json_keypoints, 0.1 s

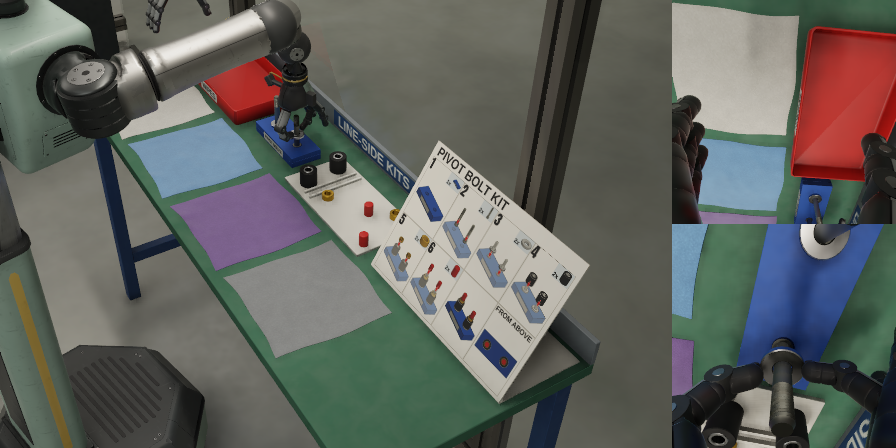R 620 -120 60, 1 0 -100, 99 16 1, 28, tips 0 -25 129, 23 91 139, 0 21 130, -23 82 143. L 597 302 221, -1 0 -100, 98 -20 -1, 126, tips 0 76 145, 23 -74 147, 0 -74 147, -23 -74 147. Base. Camera -494 -1448 1224, 52 56 -64, 73 -68 0
{"right": {"points": [619.2, -120.5, 180.4, 596.2, -124.0, 60.3, 643.6, -116.2, 60.6], "thumb": [0.0, -24.9, 129.3], "index": [23.0, 90.8, 138.8], "middle": [0.0, 20.8, 130.4], "ring": [-23.0, 81.8, 142.9]}, "left": {"points": [598.1, 302.6, 340.6, 668.8, 287.5, 220.1, 525.7, 317.0, 221.0], "thumb": [0.0, 75.7, 144.9], "index": [23.0, -74.0, 146.6], "middle": [0.0, -74.0, 146.6], "ring": [-23.0, -74.0, 146.6]}, "base": [0.0, 0.0, 0.000]}

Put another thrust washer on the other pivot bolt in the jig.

{"right": {"points": [619.7, -120.5, 174.6, 604.1, -122.8, 54.4, 636.8, -117.4, 54.7], "thumb": [0.0, -21.3, 127.8], "index": [23.0, 90.6, 139.3], "middle": [0.0, 15.0, 127.7], "ring": [-23.0, 81.8, 142.8]}, "left": {"points": [598.1, 302.3, 340.5, 668.9, 287.5, 220.1, 525.8, 316.9, 221.0]}}
